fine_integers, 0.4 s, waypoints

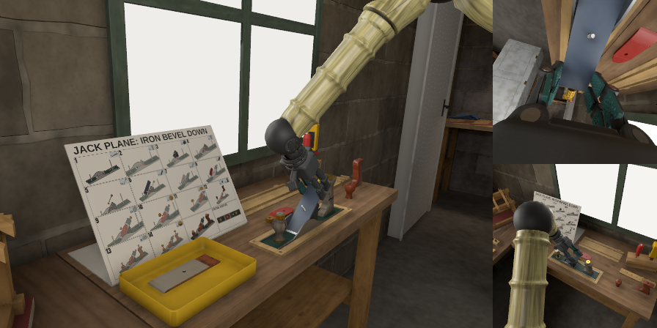R 749 -320 112, -36 -61 -71, 86 -51 0, 49. Base. Camera 773 658 426, 17 -95 -26, -98 -18 3
74852,-31997,11162,22542,12898,-9371,4923,0,0,0

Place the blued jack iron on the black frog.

74771,-32050,11153,22554,12891,-9372,5941,-2,0,1
